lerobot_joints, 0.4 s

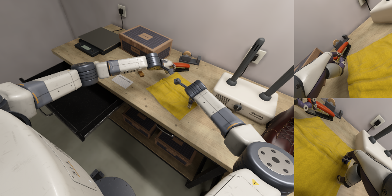R joints 84 26 -100 77 -127 60 -109, 694 -123 914, -1 0 -100, 99 -10 -1, 46, tips 15 19 124, 23 80 124, 5 81 124, -10 40 65, -21 39 59. L joints 68 17 -68 58 31 -50 45, 794 109 937, 24 -1 -97, -97 6 -24, 0, tips 33 -78 95, 28 -110 121, 5 -41 64, -10 -38 59, -22 -38 54. Torso joints 720. Base. Camera 166 -186 1510, 52 37 -77, 61 -79 3
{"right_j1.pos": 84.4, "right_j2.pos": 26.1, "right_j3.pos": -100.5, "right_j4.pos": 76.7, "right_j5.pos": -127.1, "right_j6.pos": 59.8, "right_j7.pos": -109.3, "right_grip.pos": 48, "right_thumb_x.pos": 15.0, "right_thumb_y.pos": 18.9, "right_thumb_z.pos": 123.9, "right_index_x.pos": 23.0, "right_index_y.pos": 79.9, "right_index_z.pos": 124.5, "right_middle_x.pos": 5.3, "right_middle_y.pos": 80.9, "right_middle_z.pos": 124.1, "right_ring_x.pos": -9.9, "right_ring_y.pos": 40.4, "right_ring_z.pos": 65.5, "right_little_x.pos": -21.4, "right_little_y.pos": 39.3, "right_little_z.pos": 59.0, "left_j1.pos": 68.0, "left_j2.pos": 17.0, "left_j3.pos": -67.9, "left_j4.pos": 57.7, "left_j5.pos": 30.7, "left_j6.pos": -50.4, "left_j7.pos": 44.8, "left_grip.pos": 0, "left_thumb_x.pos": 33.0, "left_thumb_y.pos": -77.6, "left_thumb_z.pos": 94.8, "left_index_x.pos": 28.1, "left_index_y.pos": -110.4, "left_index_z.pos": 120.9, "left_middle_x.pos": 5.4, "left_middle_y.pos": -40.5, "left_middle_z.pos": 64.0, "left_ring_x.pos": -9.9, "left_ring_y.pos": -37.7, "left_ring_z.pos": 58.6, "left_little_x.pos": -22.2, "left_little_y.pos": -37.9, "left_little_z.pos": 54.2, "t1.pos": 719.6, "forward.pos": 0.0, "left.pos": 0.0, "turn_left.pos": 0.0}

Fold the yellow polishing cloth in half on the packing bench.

{"right_j1.pos": 84.3, "right_j2.pos": 26.6, "right_j3.pos": -100.7, "right_j4.pos": 78.2, "right_j5.pos": -127.4, "right_j6.pos": 60.4, "right_j7.pos": -108.4, "right_grip.pos": 34, "right_thumb_x.pos": 14.8, "right_thumb_y.pos": 19.3, "right_thumb_z.pos": 124.5, "right_index_x.pos": 23.9, "right_index_y.pos": 74.2, "right_index_z.pos": 125.1, "right_middle_x.pos": 6.0, "right_middle_y.pos": 73.7, "right_middle_z.pos": 124.8, "right_ring_x.pos": -9.9, "right_ring_y.pos": 40.3, "right_ring_z.pos": 65.2, "right_little_x.pos": -21.4, "right_little_y.pos": 39.3, "right_little_z.pos": 58.7, "left_j1.pos": 73.5, "left_j2.pos": 15.6, "left_j3.pos": -65.9, "left_j4.pos": 52.9, "left_j5.pos": 50.6, "left_j6.pos": -59.3, "left_j7.pos": 24.0, "left_grip.pos": 0, "left_thumb_x.pos": 33.0, "left_thumb_y.pos": -77.5, "left_thumb_z.pos": 94.8, "left_index_x.pos": 28.2, "left_index_y.pos": -110.4, "left_index_z.pos": 120.9, "left_middle_x.pos": 5.4, "left_middle_y.pos": -40.6, "left_middle_z.pos": 63.9, "left_ring_x.pos": -10.0, "left_ring_y.pos": -37.7, "left_ring_z.pos": 58.6, "left_little_x.pos": -22.1, "left_little_y.pos": -38.0, "left_little_z.pos": 54.1, "t1.pos": 719.4, "forward.pos": 0.0, "left.pos": 0.0, "turn_left.pos": 0.0}
